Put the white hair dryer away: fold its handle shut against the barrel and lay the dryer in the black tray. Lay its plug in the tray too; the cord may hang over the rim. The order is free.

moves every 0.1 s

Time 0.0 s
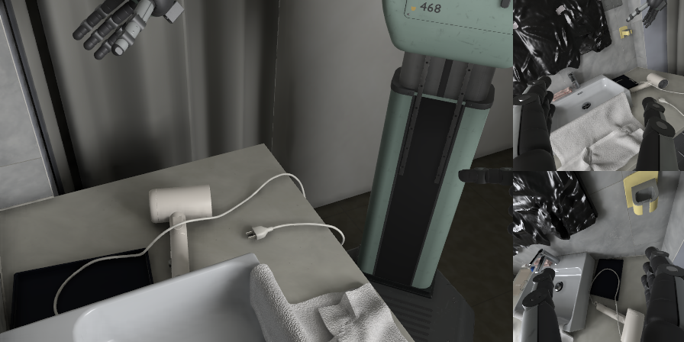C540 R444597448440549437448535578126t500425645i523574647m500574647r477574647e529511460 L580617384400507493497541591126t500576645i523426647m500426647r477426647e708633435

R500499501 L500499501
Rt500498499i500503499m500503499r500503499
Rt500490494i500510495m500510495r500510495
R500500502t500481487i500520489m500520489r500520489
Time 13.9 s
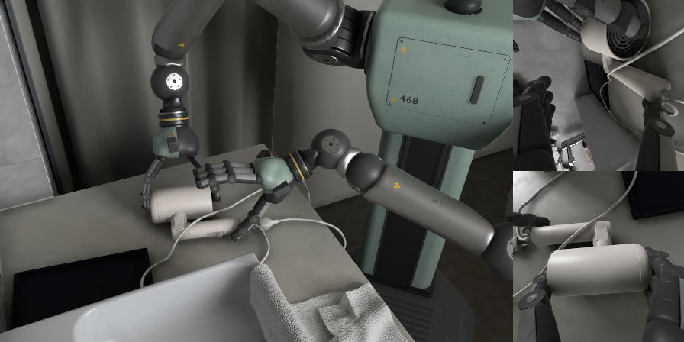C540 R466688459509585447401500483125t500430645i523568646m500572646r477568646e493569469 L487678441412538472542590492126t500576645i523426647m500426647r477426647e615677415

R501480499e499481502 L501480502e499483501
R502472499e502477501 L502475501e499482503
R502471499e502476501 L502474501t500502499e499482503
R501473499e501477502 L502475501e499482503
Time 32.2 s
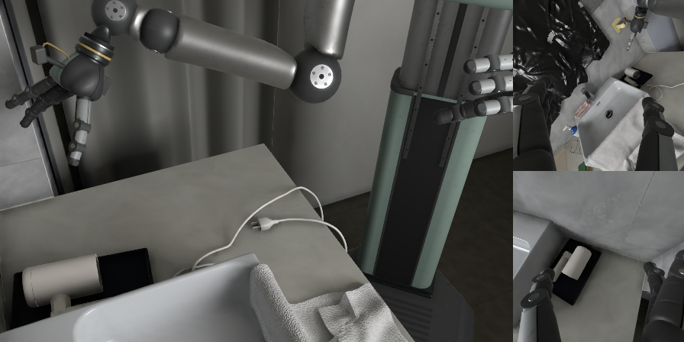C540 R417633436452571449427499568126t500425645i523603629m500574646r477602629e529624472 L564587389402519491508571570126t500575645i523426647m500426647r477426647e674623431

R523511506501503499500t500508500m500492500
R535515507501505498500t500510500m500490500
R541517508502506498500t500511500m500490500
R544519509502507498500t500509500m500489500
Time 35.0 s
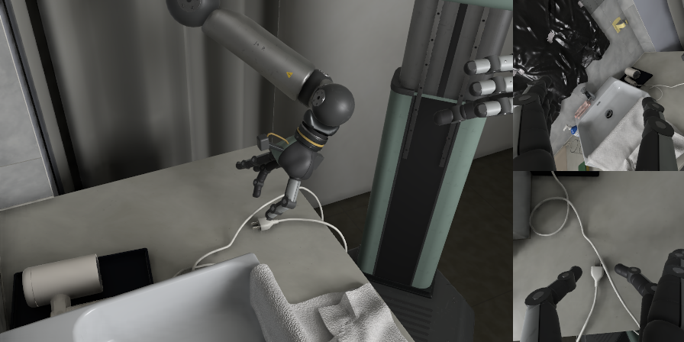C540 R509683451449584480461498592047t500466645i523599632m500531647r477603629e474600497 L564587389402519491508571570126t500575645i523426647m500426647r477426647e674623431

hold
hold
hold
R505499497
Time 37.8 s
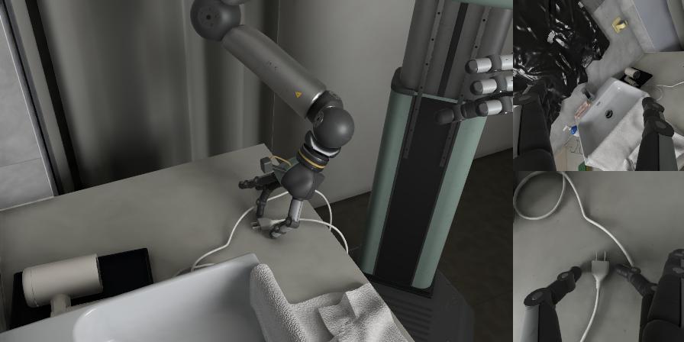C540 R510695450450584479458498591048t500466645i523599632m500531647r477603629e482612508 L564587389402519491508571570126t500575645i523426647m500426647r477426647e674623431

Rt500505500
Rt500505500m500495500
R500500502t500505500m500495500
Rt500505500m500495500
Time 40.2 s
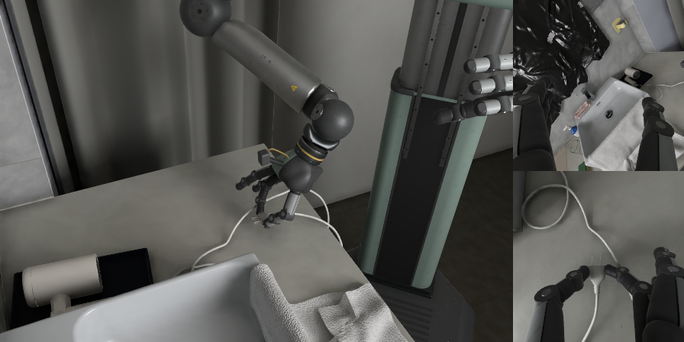C540 R508690449449584480459496591019t500479645i523583643m500515646r477587641e478606501 L564587389402519491508571570126t500575645i523426647m500426647r477426647e674623431

R477466483500503500500t500515495m500479491r500499500
R465478480501504500500t500511496m500484493r500499500e501504515
R457490479501505500500t500514495i500499500m500480491r500499500e513519518
R456496479500506500500t500516494m500477489r500497501
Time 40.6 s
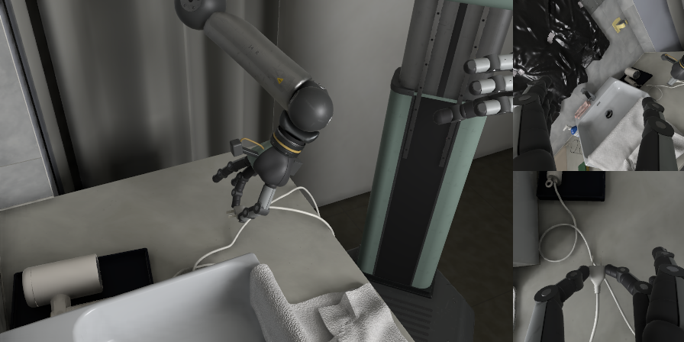C540 R494678440449584484464496593020t500479645i523581644m500516647r477583643e477607507 L564587389402519491508571570126t500575645i523426647m500426647r477426647e674623431

R456497480499505501500t500518493i500499500m500473487r500496502
R459498481500505501500t500520492i500497501m500470485r500496502
R461498483500505501500t500522491m500468483r500496502e539533510
R459498482500505501500e543532508
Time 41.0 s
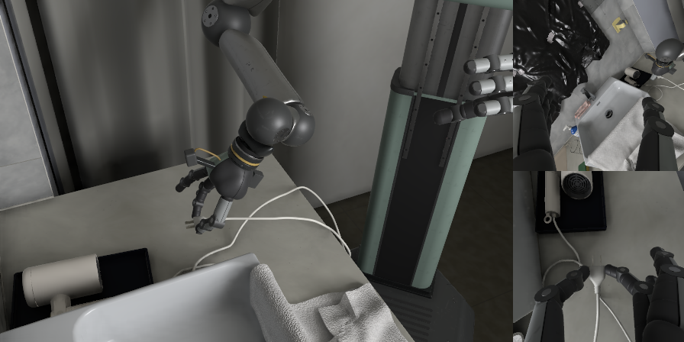C540 R478677432448584488470496595019t500479645i523579644m500516647r477580645e491619512 L564587389402519491508571570126t500575645i523426647m500426647r477426647e674623431

R455499482500505501500e540527497
R454499481500505501500e534519483
R456500480500505500500e528512473
R460504481499505500500e524508470
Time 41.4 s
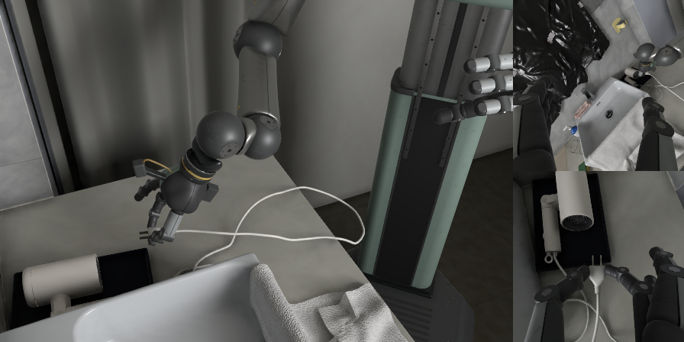C540 R456676422447584493479495598019t500479645i523578645m500516647r477578645e505628507 L564587389402519491508571570126t500575645i523426647m500426647r477426647e674623431

R467512485
R476516490499502501500
R484517495
R491514497
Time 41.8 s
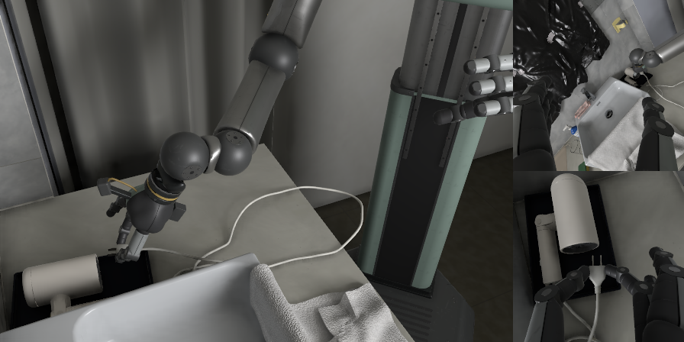C540 R443682418446584495483495598019t500479645i523578645m500516647r477578645e513630497 L564587389402519491508571570126t500575645i523426647m500426647r477426647e674623431

hold
Rt500519492m500471485
R501499500t500513495i500498501m500480491r500499500
Rt500510497i500499501m500484494
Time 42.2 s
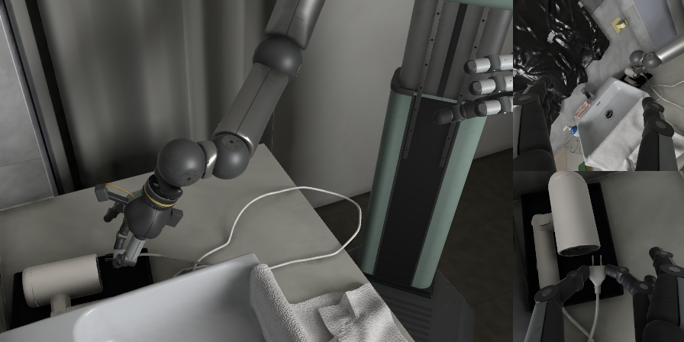C540 R443684417446584494483496598019t500479645i523578645m500516647r477578645e514630497 L564587389402519491508571570126t500575645i523426647m500426647r477426647e674623431

hold
R501500500m500483493r500501500
R501502499
R501503498
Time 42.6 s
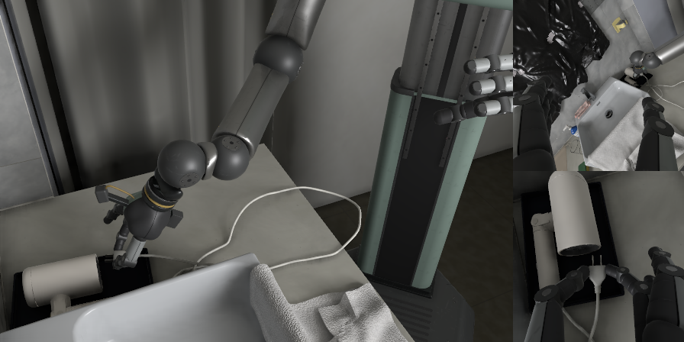C540 R443685417446584494483496598020t500479645i523577646m500516647r477578645e514630496 L564587389402519491508571570126t500575645i523426647m500426647r477426647e674623431

R501503498
R500503498
R500504499
R500504499
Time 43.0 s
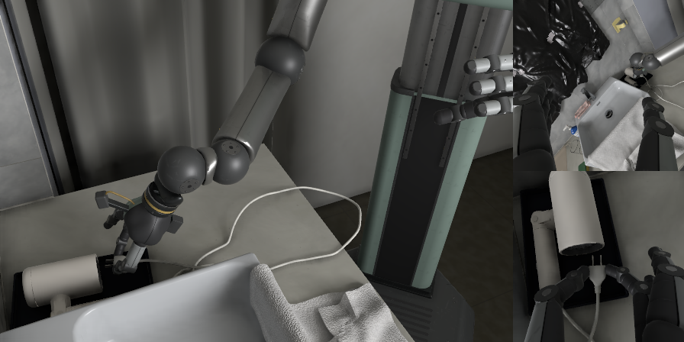C540 R443687416446584494483496598020t500479645i523577646m500516647r477578646e515630495 L564587389402519491508571570126t500575645i523426647m500426647r477426647e674623431

R500504499
R501504499
R501504498
R501504499
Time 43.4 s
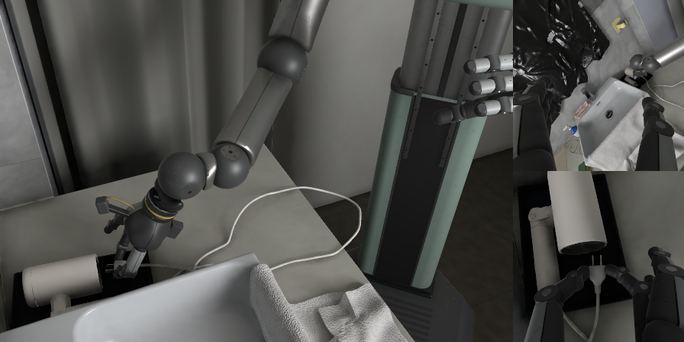C540 R442689415446584494483496598020t500479645i523577646m500516647r477578646e516630493 L564587389402519491508571570126t500575645i523426647m500426647r477426647e674623431

R501504500
R500504500
R500504500
R500504501
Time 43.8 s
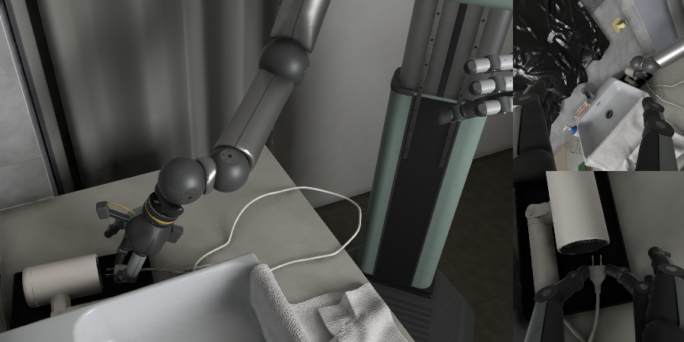C540 R442691414446584494483496598020t500479645i523577646m500516647r477578646e517630492 L564587389402519491508571570126t500575645i523426647m500426647r477426647e674623431

R501504501
R501504501
R501505501
R501499501t500512496i500500499m500481492
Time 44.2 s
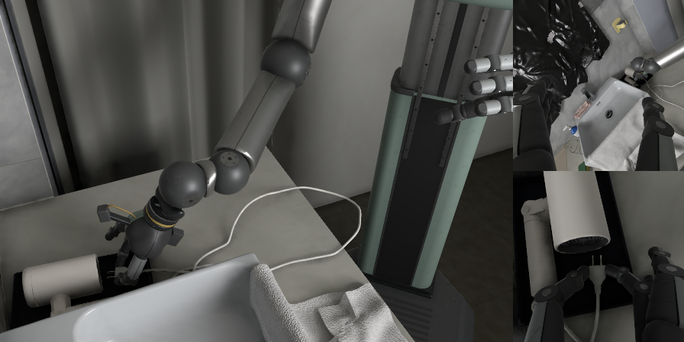C540 R442693414445584494483496598020t500479645i523577646m500516647r477578646e518630492 L564587389402519491508571570126t500575645i523426647m500426647r477426647e674623431

Rt500513496m500480492
hold
hold
R500499501
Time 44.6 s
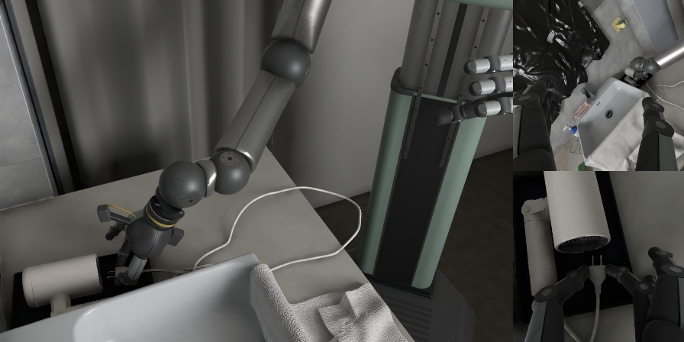C540 R443693414446584494483496598020t500479645i523577645m500516647r477578646e518630492 L564587389402519491508571570126t500575645i523426647m500426647r477426647e674623431

hold
Rt500510497m500483494
Rt500504499m500494498
Rt500499500m500501500
hold
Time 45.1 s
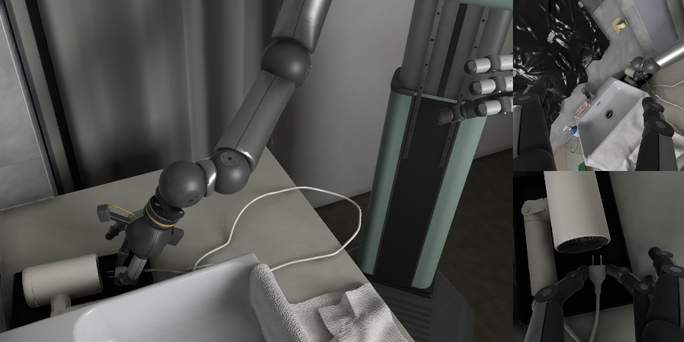C540 R442692414446584494483496598021t500478645i523577645m500517647r477578646e518630492 L564587389402519491508571570126t500575645i523426647m500426647r477426647e674623431

Rt500499500
Rt500499500m500500499
Rt500497500i500503499m500503500r500503498
Rt500493499i500510496m500508499r500509495
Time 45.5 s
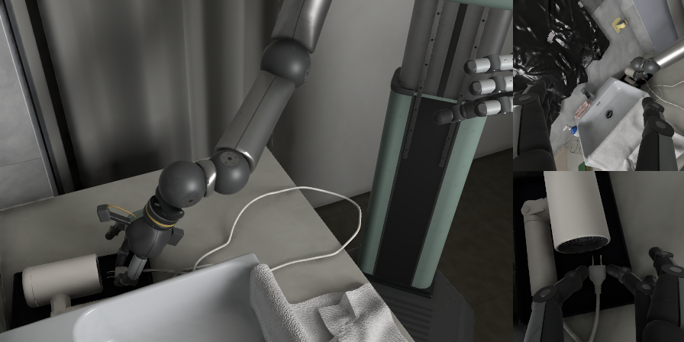C540 R442693414446584494483496598026t500476645i523579644m500519647r477579645e518630492 L564587389402519491508571570126t500575645i523426647m500426647r477426647e674623431

Rt500489499i500516491m500511499r500514492
Rt500489499i500516490r500514492
Rt500495500i500513491m500505500r500513491
Rt500499500i500510493r500512491
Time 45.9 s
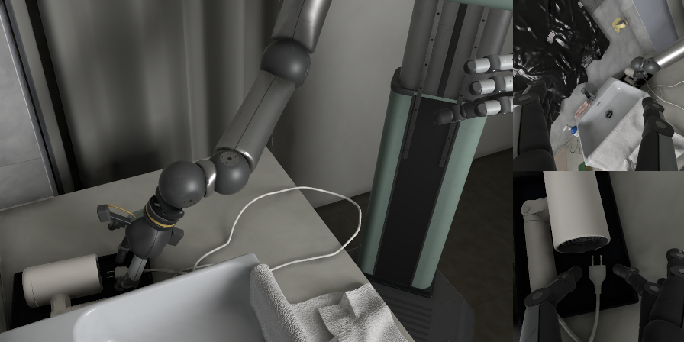C540 R442693414446584494483496598045t500467645i523596634m500529646r477595635e518630492 L564587389402519491508571570126t500575645i523426647m500426647r477426647e674623431

R501498501t500502500i500507495
R502491501i500504496
R503482501t500502500
R505472502i500501499r500501499
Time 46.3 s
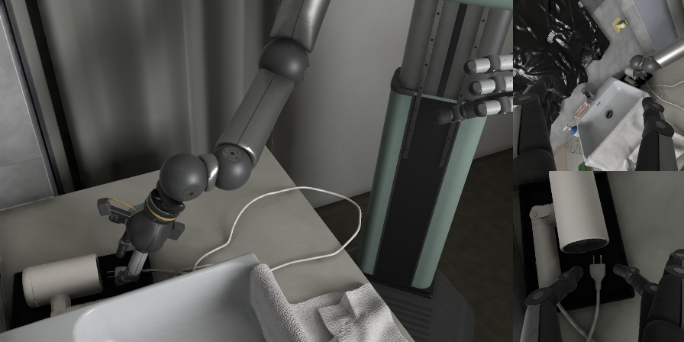C540 R443687414446584494483496598043t500468645i523599632m500529646r477601630e517630493 L564587389402519491508571570126t500575645i523426647m500426647r477426647e674623431

R506463504i500504496r500501499
R508458510i500504496
R510455517i500504496e460488523
R511456522
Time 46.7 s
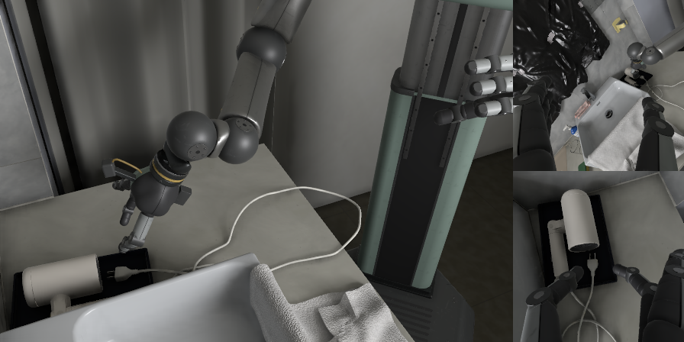C540 R448670419445584494482496598043t500469645i523599632m500529646r477602629e506627500 L564587389402519491508571570126t500575645i523426647m500426647r477426647e674623431

R511459524
R510462524e449467528
R510466523e460469526
R509471520
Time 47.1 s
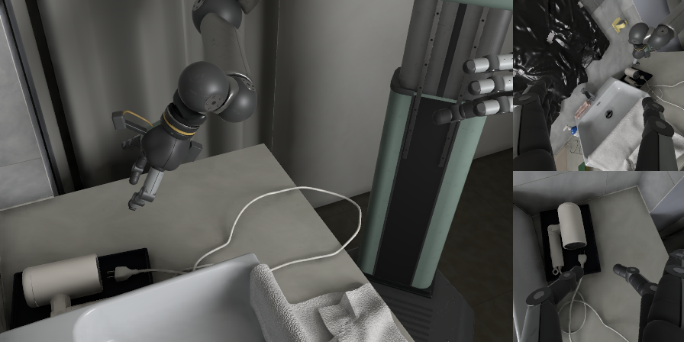C540 R452657428446584494482496598043t500469645i523600632m500529646r477602629e484614513 L564587389402519491508571570126t500575645i523426647m500426647r477426647e674623430

R507475515
R505485509
R502494504
hold
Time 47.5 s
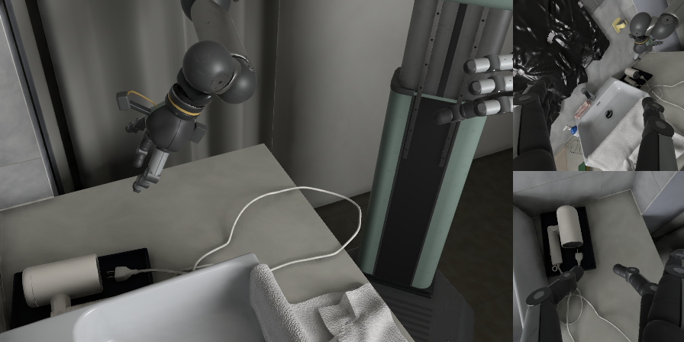C540 R454650433446584494482496598043t500469645i523600632m500529646r477602629e478608516 L564587389402519491508571570126t500575645i523426647m500426647r477426647e674623430

hold
hold
hold
hold
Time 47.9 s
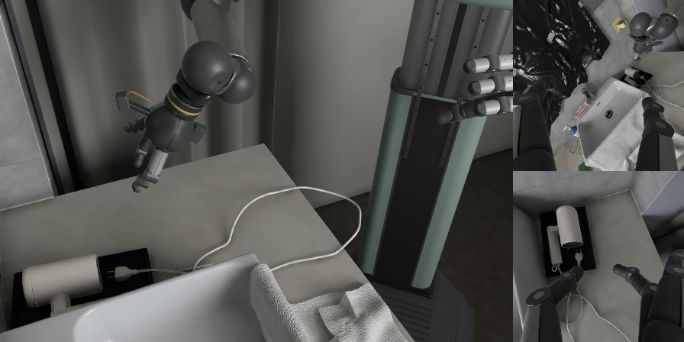C540 R454650433446584494483496598043t500469645i523600632m500529646r477602629e478608516 L564587389402519491508571570126t500575645i523426647m500426647r477426647e674623430

hold
hold
hold
hold
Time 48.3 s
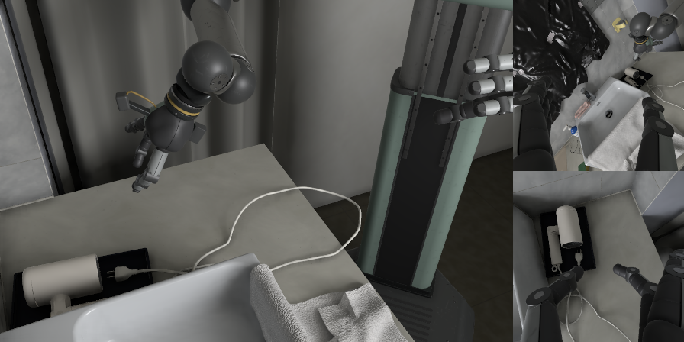C540 R454650433446584494483496598043t500469645i523600632m500529646r477602629e478608516 L564587389402519491508571570126t500575645i523426647m500426647r477426647e674623430

done
